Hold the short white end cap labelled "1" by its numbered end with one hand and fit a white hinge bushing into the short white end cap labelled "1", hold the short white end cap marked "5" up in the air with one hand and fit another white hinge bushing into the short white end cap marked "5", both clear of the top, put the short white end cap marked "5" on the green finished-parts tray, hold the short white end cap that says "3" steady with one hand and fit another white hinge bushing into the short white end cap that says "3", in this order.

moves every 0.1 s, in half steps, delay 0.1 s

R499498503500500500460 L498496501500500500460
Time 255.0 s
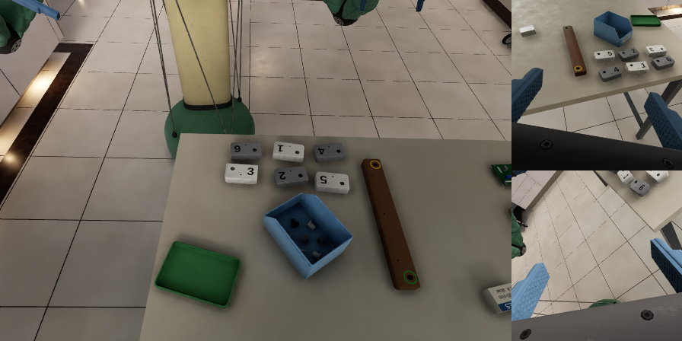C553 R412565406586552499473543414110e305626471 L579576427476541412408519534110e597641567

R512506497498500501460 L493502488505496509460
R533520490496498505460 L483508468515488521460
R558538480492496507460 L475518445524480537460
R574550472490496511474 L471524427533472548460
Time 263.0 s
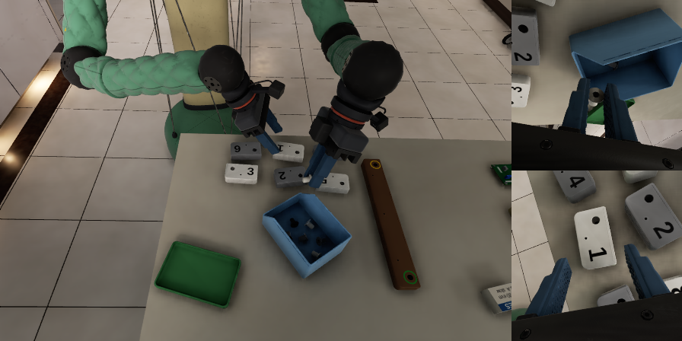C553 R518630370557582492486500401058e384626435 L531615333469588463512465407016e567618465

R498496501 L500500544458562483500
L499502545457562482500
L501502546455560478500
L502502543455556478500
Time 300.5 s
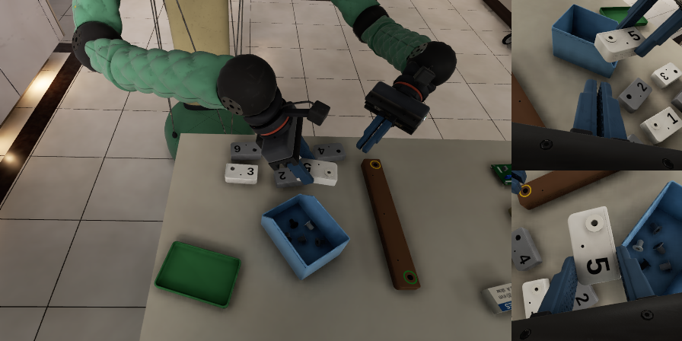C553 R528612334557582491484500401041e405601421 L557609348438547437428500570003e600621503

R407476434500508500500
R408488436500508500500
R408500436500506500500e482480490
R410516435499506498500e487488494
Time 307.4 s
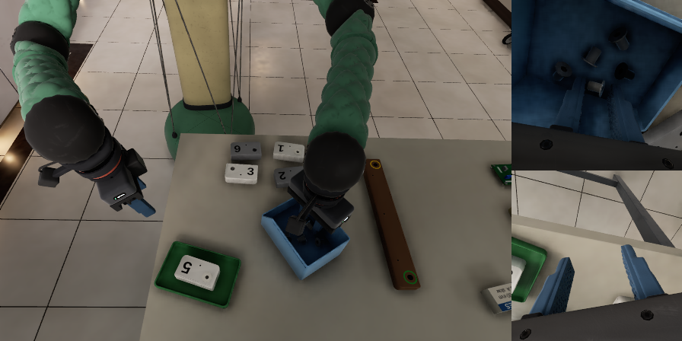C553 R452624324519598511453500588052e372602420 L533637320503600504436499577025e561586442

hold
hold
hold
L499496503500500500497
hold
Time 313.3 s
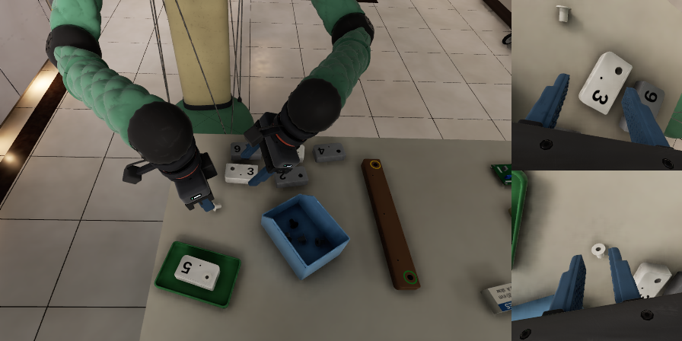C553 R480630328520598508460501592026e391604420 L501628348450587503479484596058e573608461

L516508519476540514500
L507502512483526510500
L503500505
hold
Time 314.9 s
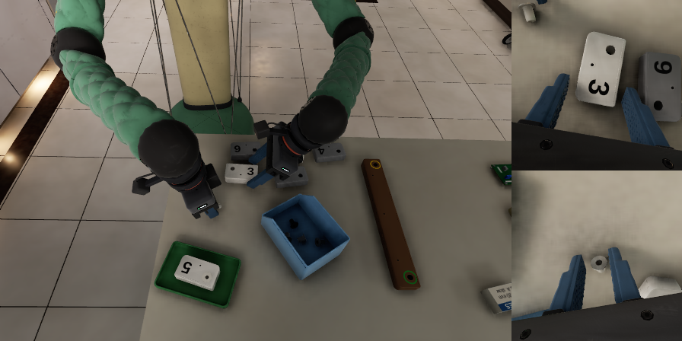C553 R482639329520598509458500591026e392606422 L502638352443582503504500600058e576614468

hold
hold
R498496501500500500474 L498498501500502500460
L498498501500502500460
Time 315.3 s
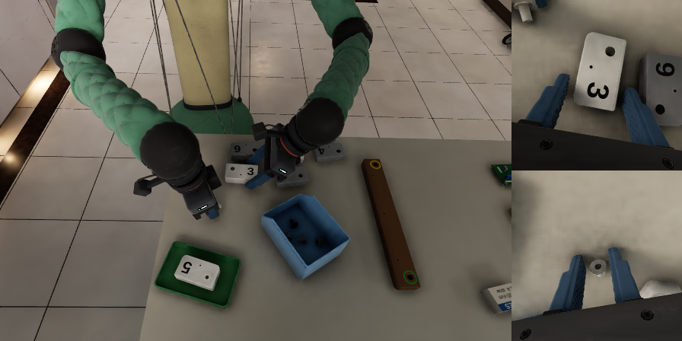C553 R481640329520598509458500591026e392607422 L501638352443582503504500600058e576615468

L497496502500500500460
L497496502500498500460
R498492504
R496468500
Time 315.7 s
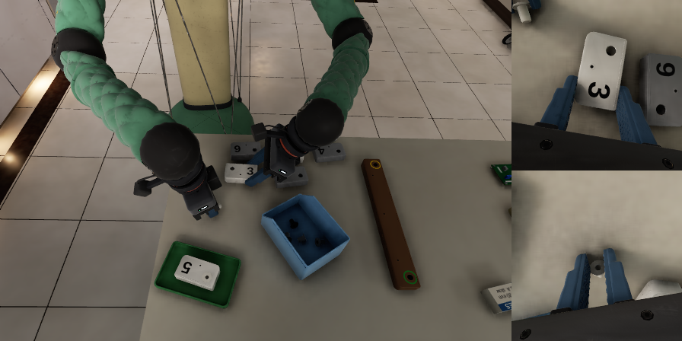C553 R482640329520598509458500591017e392607422 L501638352443582503505500600041e575615468

R494444497499498498500
R502434499493486492500
R514446508486470488500
R516464516478456483500
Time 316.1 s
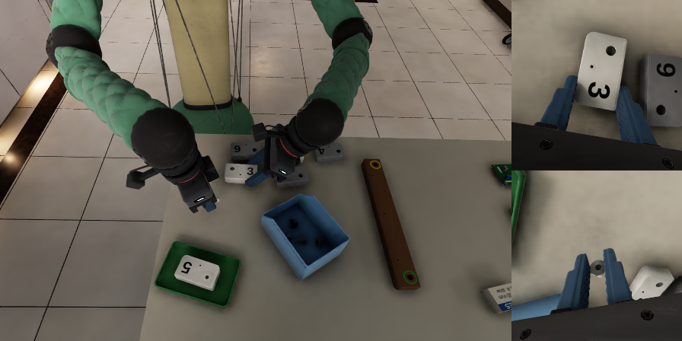C553 R481631328521597508455503589017e391604420 L501638352443582503504500600041e576615468

R510480522473446479500e478524513
R505492525470442476500
R507494528465442476500
R506494526462444478500
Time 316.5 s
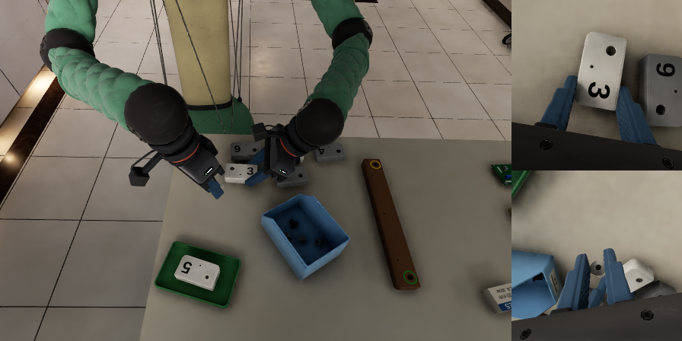C553 R484626332533594500428526564017e384608423 L501638352443582503504500600041e575615468

R507494528460444480500
R506494526459446482500
R505494527458446483500
R505494527454448485500
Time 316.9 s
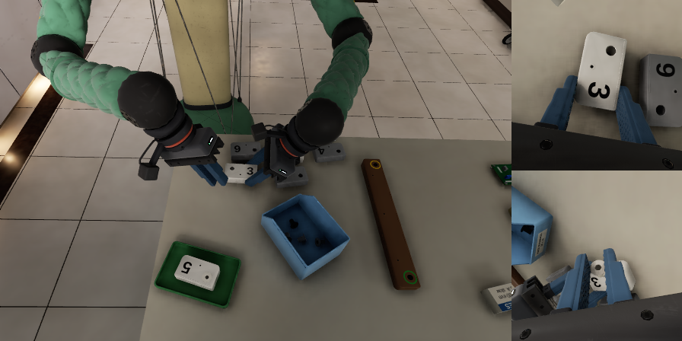C553 R486625337548587490415549520017e373615427 L501638352443582503504500600041e576615468

R505492527452450486500e469528526
R505492527451452487500e471528526 Le482504490
R505492527449454488500
R505492527446456490500
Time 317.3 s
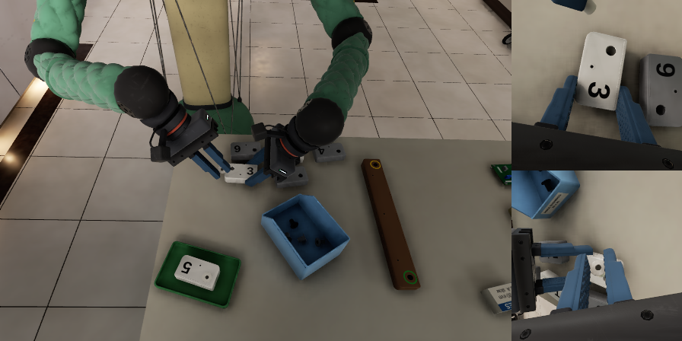C553 R488624343561577482422555470017e363621433 L501638352443582503504500600041e575615468

R505492527444458491500
R505494527444460491500
R505494527442462492500
R507500528439464494500
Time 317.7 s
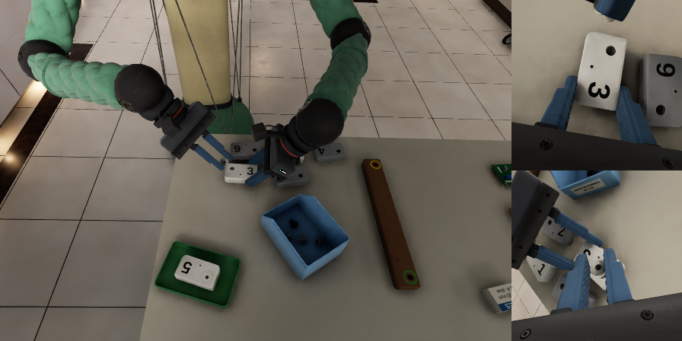C553 R489623348572564474441538428017e354625438 L501638352443582503504500600041e575616468

R509504523442468497500
R514518515459478497500
R516528507473486497500
R511520503487494498500
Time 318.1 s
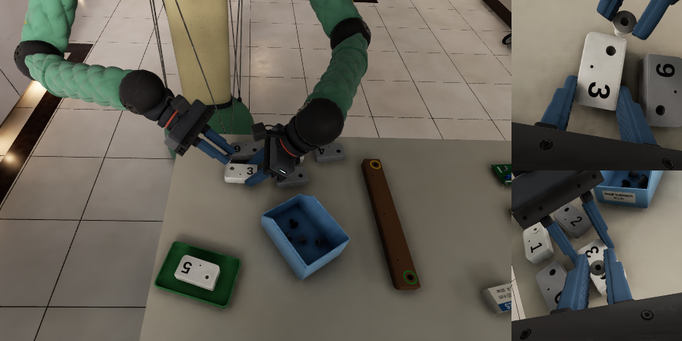C553 R491625353581550468461506408017e349628443 L501638352443582503504500600041e575615468

R504506502
L499496503
hold
hold
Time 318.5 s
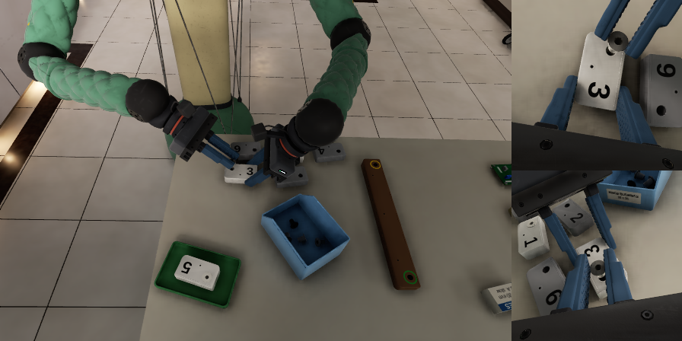C553 R493628353582548468463501407017e349630444 L501638352443582503504500600041e575615468

R498502501500498504500
R498506501500498507500
R498506501
R498504501
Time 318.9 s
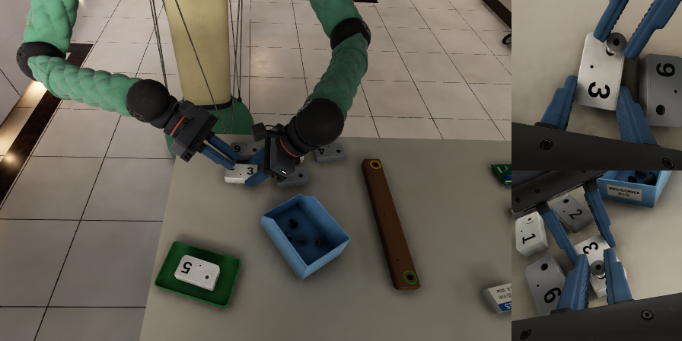C553 R493630353580550469464499407017e349629443 L501638352443582503504500600041e575615468

R498502501
R499502503
hold
hold
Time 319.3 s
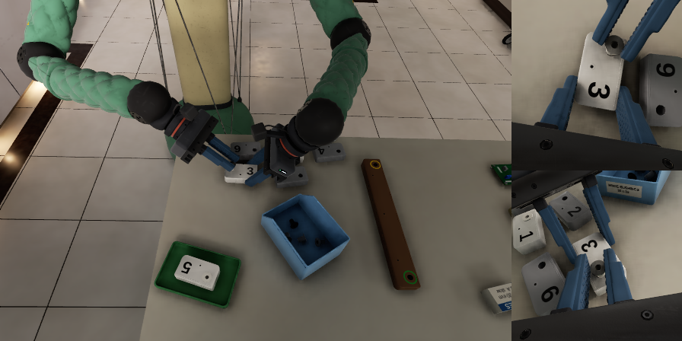C553 R493631353580550469464499407017e349629443 L501638352443582503504500600041e575615468

hold
R498502501
R498506501502500499500
R497510502
R497512502
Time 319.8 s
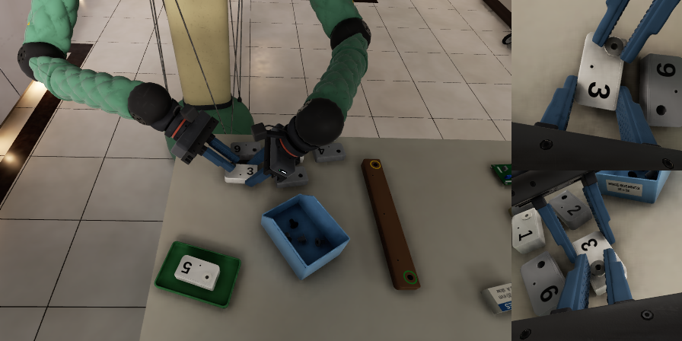C553 R493632353581550469464500407017e349629444 L501638352443582503504500600041e575616468

hold
hold
R498502501
hold
R498500501500500500510
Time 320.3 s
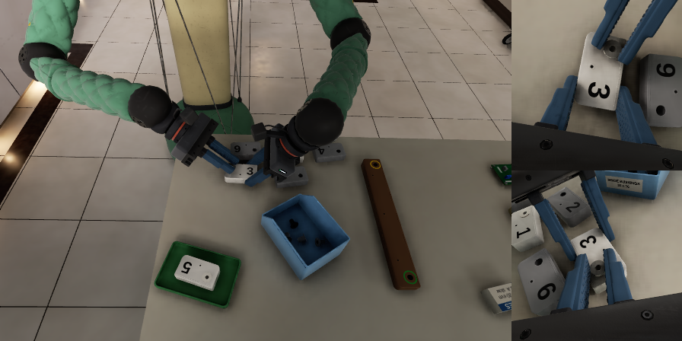C553 R493633353581550469464501407017e349630444 L501638352443582503504500600041e575616468

R498500501500500500508
hold
hold
hold
R499494503
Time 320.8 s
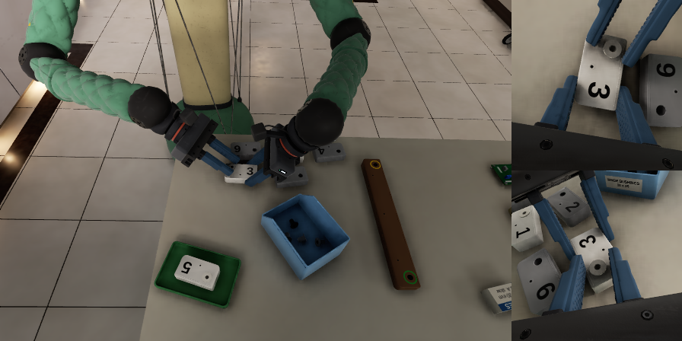C553 R493633353581550469464501407027e349630444 L501638352443582503504500600041e575616468

R499490503499500503500
R498486504502500508500
R495486503504502511500
R497490502502502508500
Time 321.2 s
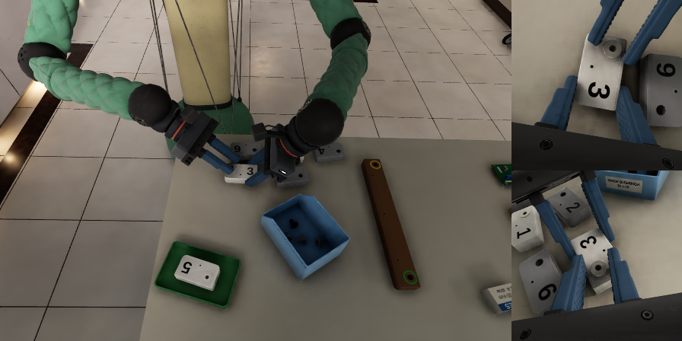C553 R493632353580552469464500407025e349629443 L501638352443582503504500600041e575615468

hold
hold
hold
R498498504500500500482
hold
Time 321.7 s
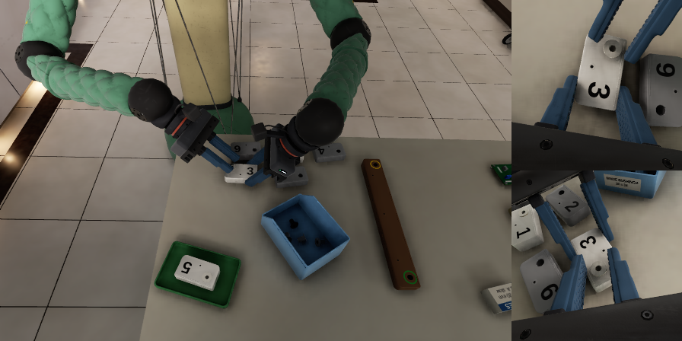C553 R493631353578555469463500407025e350627442 L501638352443582503504500600041e575615468

hold
hold
R498496501
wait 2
R499500503
R499504503502500499500
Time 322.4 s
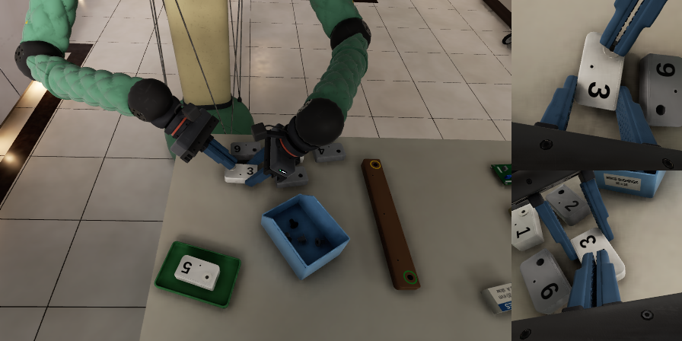C553 R492632353578555469463500407003e349627442 L501638352443582503504500600041e575615468

R499506503
R499508503
R499510503
R498510501
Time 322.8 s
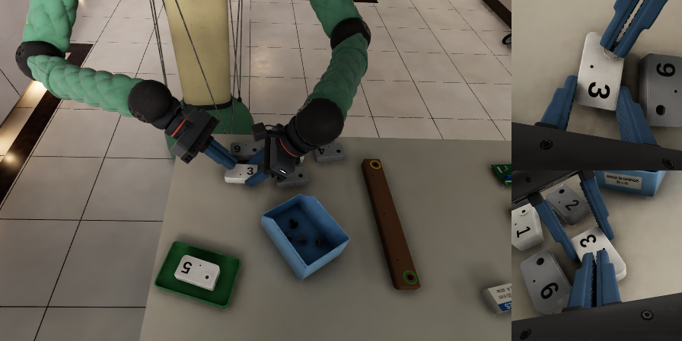C553 R493632353578555470463501407003e350628442 L501638352443582503504500600041e575616468

hold
R498500501
R498492501
R495482503
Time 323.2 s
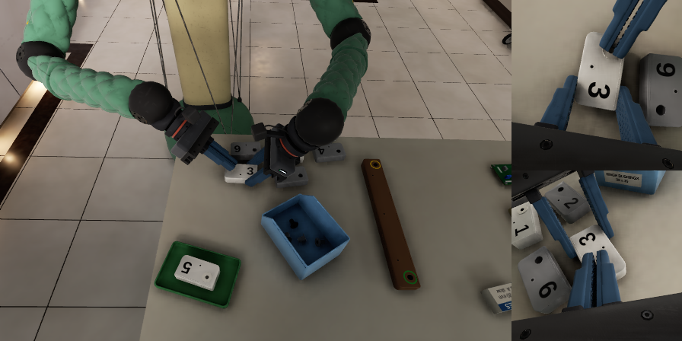C553 R492633353578555470463501407003e350628443 L501638352443582503504500600041e575616468

R488472507
R480470509
R477472512
R480478509
